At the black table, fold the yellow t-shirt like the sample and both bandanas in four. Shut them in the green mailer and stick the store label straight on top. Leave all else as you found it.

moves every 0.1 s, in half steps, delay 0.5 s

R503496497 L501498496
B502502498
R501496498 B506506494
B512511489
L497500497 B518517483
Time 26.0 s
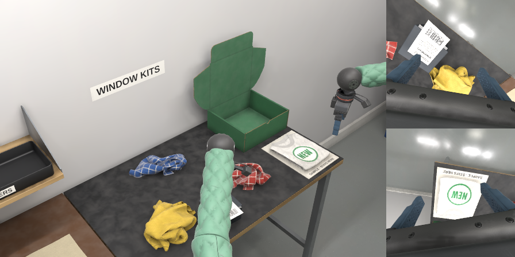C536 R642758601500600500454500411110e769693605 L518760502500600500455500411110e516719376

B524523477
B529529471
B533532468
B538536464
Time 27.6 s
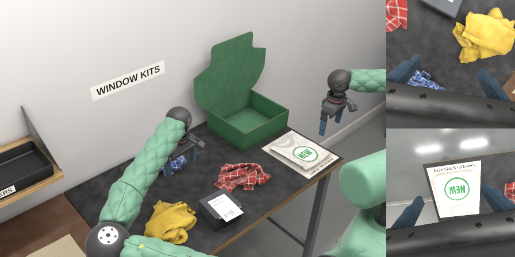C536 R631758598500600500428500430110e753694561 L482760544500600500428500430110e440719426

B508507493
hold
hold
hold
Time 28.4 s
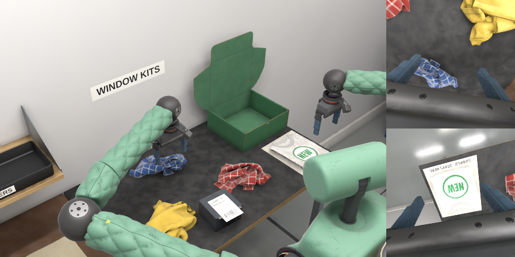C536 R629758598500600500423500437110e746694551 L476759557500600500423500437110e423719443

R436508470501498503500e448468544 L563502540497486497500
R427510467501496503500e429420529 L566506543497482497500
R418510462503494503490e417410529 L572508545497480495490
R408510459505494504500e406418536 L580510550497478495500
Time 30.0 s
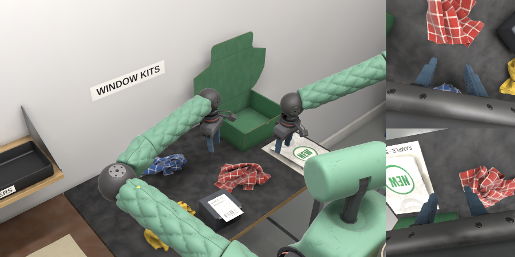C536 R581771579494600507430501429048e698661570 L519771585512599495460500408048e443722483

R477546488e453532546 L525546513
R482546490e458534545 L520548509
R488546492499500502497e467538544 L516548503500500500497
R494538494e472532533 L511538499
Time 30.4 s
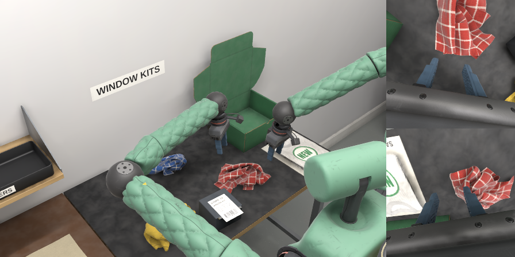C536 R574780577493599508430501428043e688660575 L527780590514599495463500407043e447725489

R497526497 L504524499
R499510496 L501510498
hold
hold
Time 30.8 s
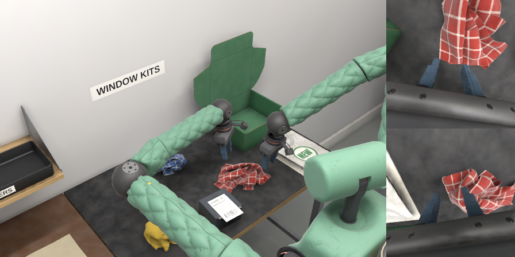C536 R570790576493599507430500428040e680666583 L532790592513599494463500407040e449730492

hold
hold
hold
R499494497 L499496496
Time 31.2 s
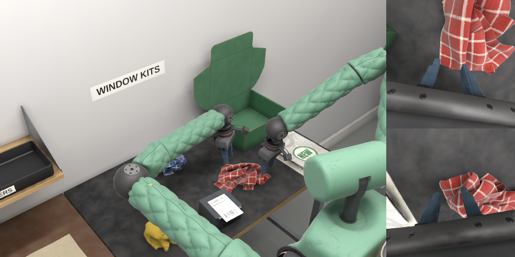C536 R570793575492599507430500428040e678668585 L532793592513599495463500407040e450732493

hold
L499494496
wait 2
R498494493e494514511 L500498500500508500500
R494492487e495520515 L501498503498516499500
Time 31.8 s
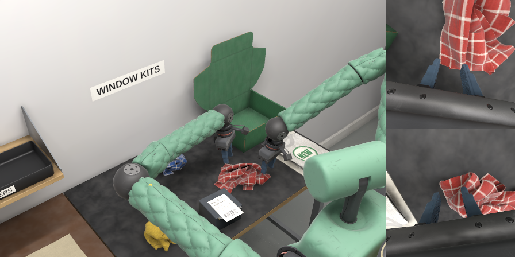C536 R570793575492599507430500428040e679668585 L532793592513599495463500407040e450732493

R489490482e487512513 L503498505499526497500
R488488479502502501500e479502508 L502496507497534497500
R485486476e476502509 L500496506497538497500
R483488475e480514516 L502496507496538499500
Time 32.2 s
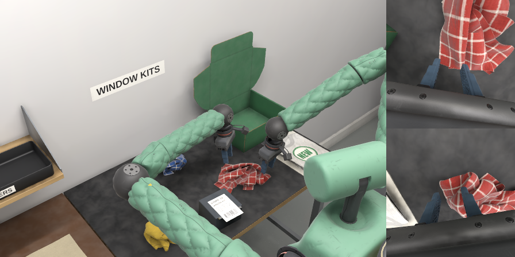C536 R570793575492599507430500428040e679668585 L532793592513599494462500407040e450732493

R481490475e482524523 L504498506496538499500
R480492477501502503497e477518520 L504498506497538497500
R478494476e468506513 L503498505497538497500
R477494473e469514517 L501498503497536497500
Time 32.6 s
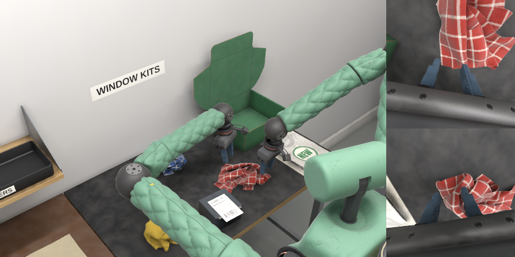C536 R568791572492599508430500429040e677668586 L532793594514599490444499417040e452734496

R475494473e473530525 L502498501497538497500
R477494475e470524522 L502498501496538499500
R475496475502502501500e461510515 L504500501496538499500
R473496474e461512517 L502498501494538498497
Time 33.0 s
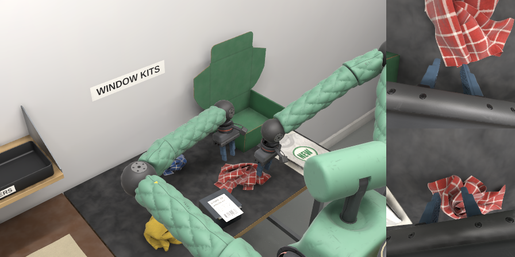C536 R564790568492599509429500429040e673670588 L533793595512598484424498435040e456735500

R471496472e459512516 L501498498495538496497
R473496474501500503500e460508512 L501498498497538497500
R470498475e460518518 L503502497499538497500
R465502478499502502497e458536526 L503504497498538499500
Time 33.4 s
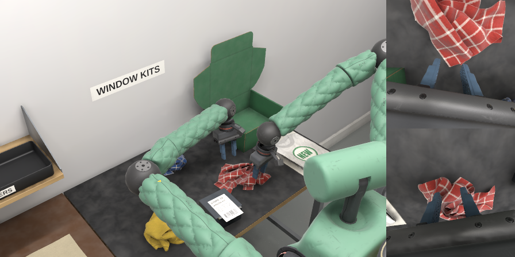C536 R558789562492599509429500430037e667672591 L533793596508597478408498461040e459736503

R458512488e446534524 L501508496498538499500
R446522497500502500500e430524519 L502514494497538501500
R435530504 L505520491497538501500
R432532509 L508522490498536499500
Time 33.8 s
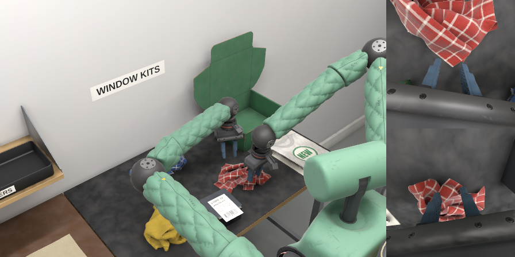C536 R553789558491599510429501430037e659673593 L533793596504596474401499485037e462736505

R442528508 L506518489500530500500
R456520505499502502500 L505512491500522500500
R478508501 L504504495499512502500
hold
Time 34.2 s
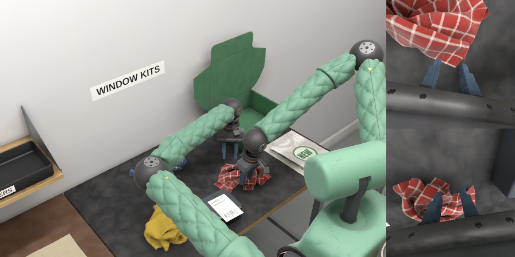C536 R541793557491599510427501431034e646677596 L534797596495596472401500516037e464737507

R501498498
hold
hold
L499498497
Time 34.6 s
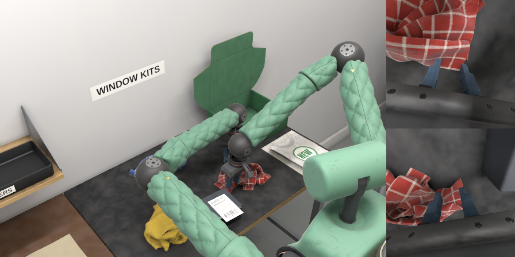C536 R532798559491599510427500432034e636678597 L535801595491596472405500531037e465739508

hold
R501502498 L499500497
R499510497 L499502497501500498500
R499516496e485524512 L498506499
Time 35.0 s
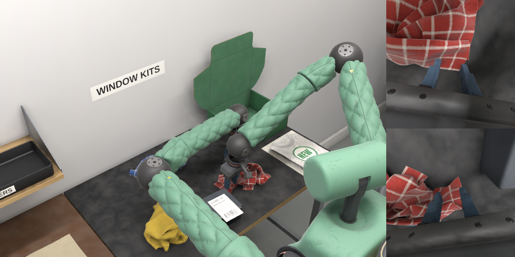C536 R532798559490599510427500432034e636679597 L535801595490596472405499532037e466739508

R499518496e487526513 L498508499
R501514498e490526511 L500506500
R501506498e493520508
Re494514506
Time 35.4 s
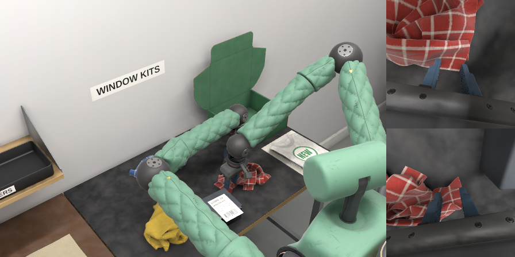C536 R532800559490599510427500432034e635679597 L535801595490596472405500532037e465739508

hold
hold
R499500497
L499500496
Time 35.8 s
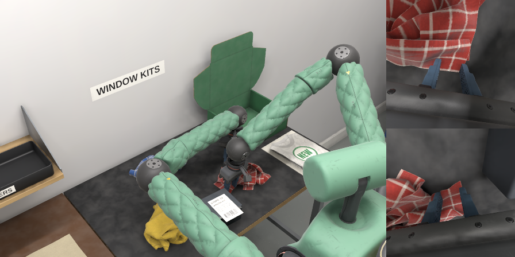C536 R532803559491599510427500432034e634682599 L535803595491596472405500532037e465740508

R499502497503500499500 L499502496
L499502496
R499502497500500500496 L499502496500500500496
R501502498
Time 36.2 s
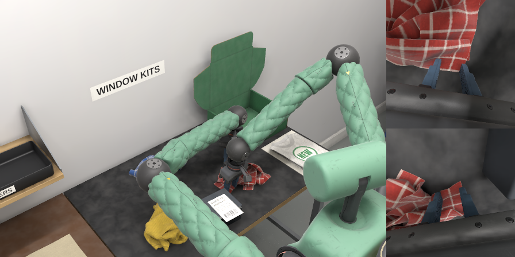C536 R532803559491599510427500432034e634682599 L535803595491596472405500532037e465740508

R501502498 L501502496
R501502498 L501502496501500498504
R499502497 L499502496501500498490
R499502497
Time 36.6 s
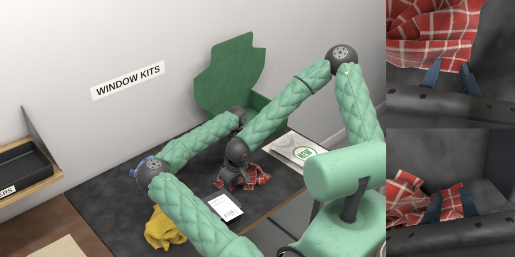C536 R532804559491599511427501432034e633682599 L535804595491596472405500532037e465741508

R499504497 L499502497500500500510
hold
R501502498
hold
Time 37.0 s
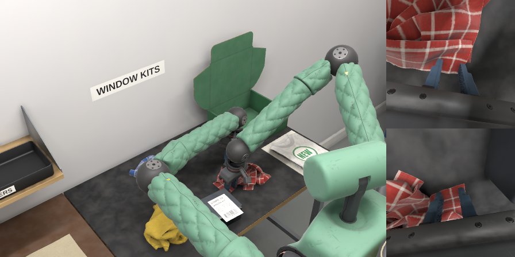C536 R532805559491599510427500432030e633682599 L535804594491596472405501532023e465741508

hold
hold
hold
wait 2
L501500498
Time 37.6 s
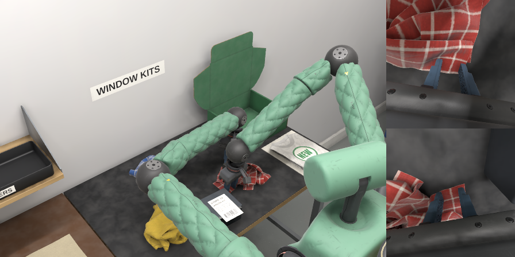C536 R532805559491599510427500432030e633682599 L535804594491596472405501532033e465741508

hold
L499502497
hold
hold
hold
hold
hold
hold
hold
hold
hold
hold
hold
L501500498
hold
L499502497
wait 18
R501502498502500501494 L499500496502500501493
hold
L499502497500500500500
L501502498
R501502498500500500496 L501502498500500500495
hold
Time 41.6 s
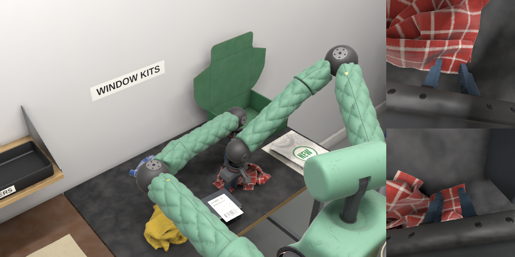C536 R532805559491599510427500432030e633682599 L535804594491596473405500532026e465741508

hold
hold
R499502497501500498495 L499502497500500500495
hold
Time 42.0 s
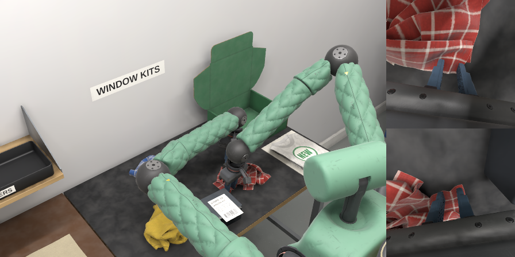C536 R532805559490599511427500432021e633682599 L535804594491596472405501532021e465741508

R501502498500500500500
R501502498
R501502498500500500496 L501502496500500500494
hold
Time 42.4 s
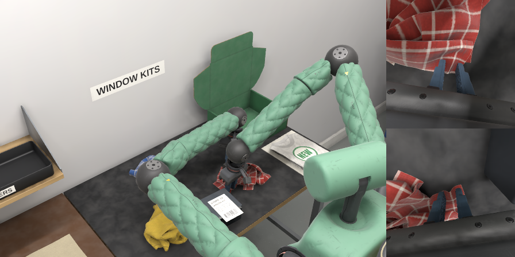C536 R532805559491599511427501432016e633682599 L535804594491596472405501532016e465741508

hold
L499500497
R501502498500500500494 L499500497500500500495
R501502498500500500494 L501502498500500500495
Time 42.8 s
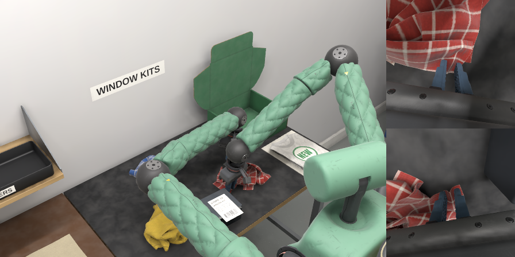C536 R532805559491599510427500432012e633682599 L535804594491596472405501532010e465741508

hold
hold
L499502496
hold
hold
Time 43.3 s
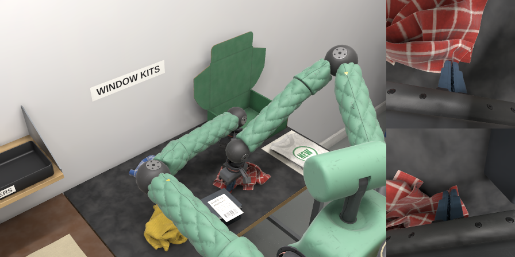C536 R532805559491599510427500432003e633682599 L535804595491596472405501532002e465741508

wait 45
R501492498e503518509 L499492497500498500500
R501480496e510512508 L498480499500496500500
R503464497 L496462501499494502500
R506450496 L494450500499490502500e509462505
R505440497 L491440503502484501500e506442500
R504436499500502500500 L485436506502480501500e506448500
R504436501 L480436508500476500500e504468499
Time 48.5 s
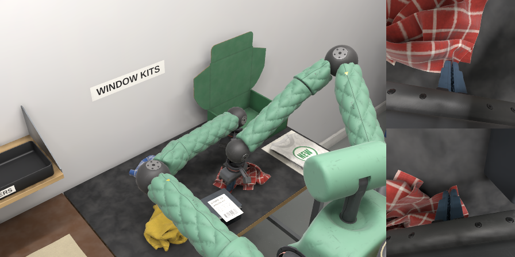C536 R532804559491599510427500432003e634683600 L535803595492596472405501531002e465741508

R506434502500502500500 L475436513500470500500
R507430504 L468430515500468500500
R507428504500502500500e534488492 L466428514500470500500
R509426505500504500500e532490492 L461424517500470500500
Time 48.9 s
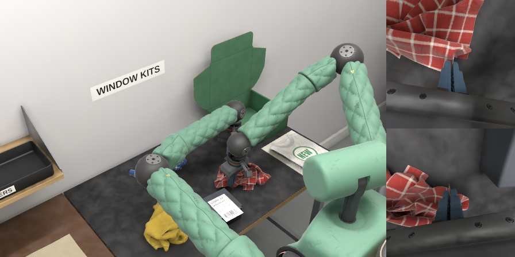C536 R533792559491599510427500432003e640678597 L533792596494596472402500521002e465730507

R509426505e532490492 L460424518500468500500e507470498
R509424505500504500500e530488491 L458422518500468500500e512446496
R509424505e527488490 L458422518500470500500e516442497
R509422503e524488491 L461422517502470501500e515456499
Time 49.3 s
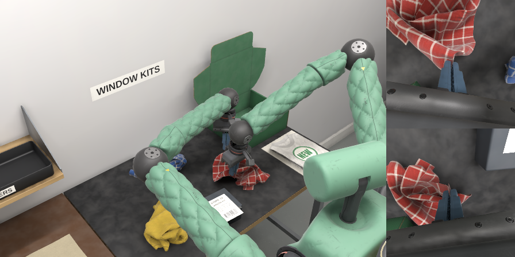C536 R534780560491599510426500433003e648673594 L527780599499596471400500502002e464723505

R508422503500502500500e522490490 L463422515502472501500e514474503
R505420504e518490489 L463420515500474500500e517478506
R503420505e516490490 L466418514500478500500e522478509
R502418507e512490489 L468418515500478500500e525476513
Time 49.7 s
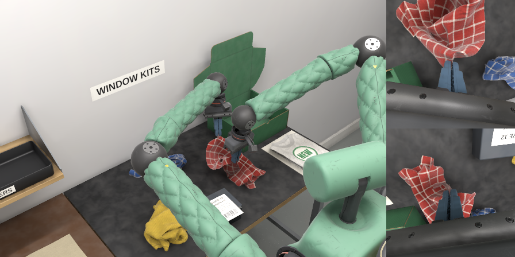C536 R536765562491599510424500435003e656669591 L519765603506596471402500480002e465712503

R501416509e509490490 L468416513500478500500e527476513
R501414509e508490490 L468414513500480500500e533478515
R499414508e503488491 L470414513502480501500e536478518
R497416509e499488489 L470416513502480501500e539478521
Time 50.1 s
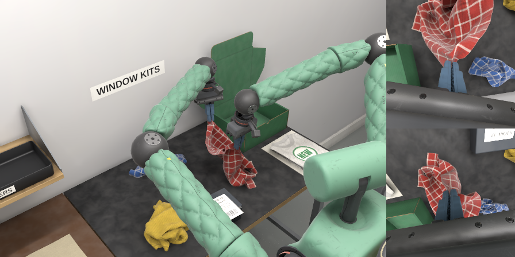C536 R537749563491599510424500435003e662665587 L512749607511596473408500461002e466705501

R497416509e497488491 L471416511500480500500e543480523
R497428508e494492494 L476428509500484500500e542484525
R498448506e492496497 L484448505500488500500
R497472501e489500503 L491472501
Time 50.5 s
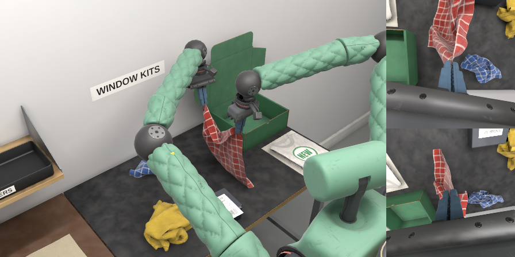C536 R538730566491599510424500435003e666661584 L504730611516596475416500446002e470697502

Re490504505
hold
hold
hold
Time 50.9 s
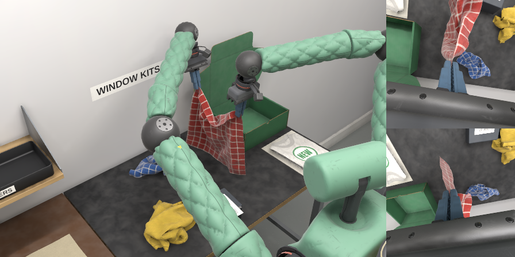C536 R537717568491599510424500435003e667658581 L500717614519596477422500437002e476692503

hold
L500496494
R502496494
hold
